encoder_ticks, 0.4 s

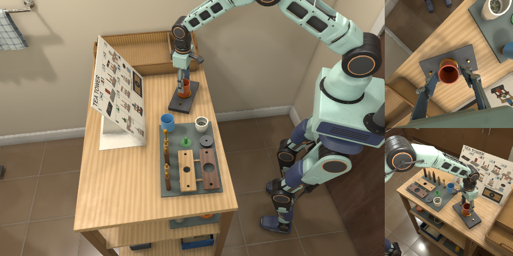R joints 3 58 0 74 0 48 -3, 639 -30 95, 1 0 -100, 0 100 0, 67. Torso joints 441. Base. Camera 308 851 969, 19 -58 -79, -95 -31 0
2077,2703,2044,2886,2051,2599,2014,67,441,0,0,2048

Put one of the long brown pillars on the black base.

2061,2632,2041,2906,2053,2653,2036,67,441,0,0,2048
